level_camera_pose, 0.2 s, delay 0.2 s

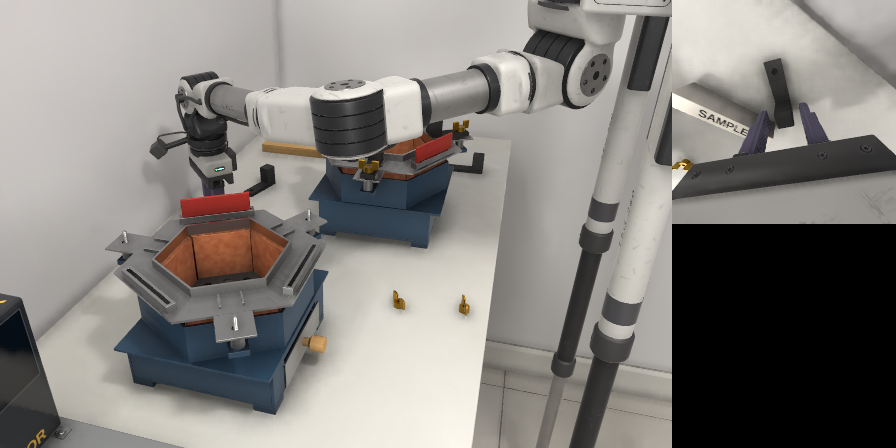R -226 554 1019, 0 100 0, -47 0 88, 42. Base. Camera 1369, 0 50 87, 100 0 0
R443638505500600500453500588042 B500500500

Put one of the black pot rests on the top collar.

R443640505500600500453500588002
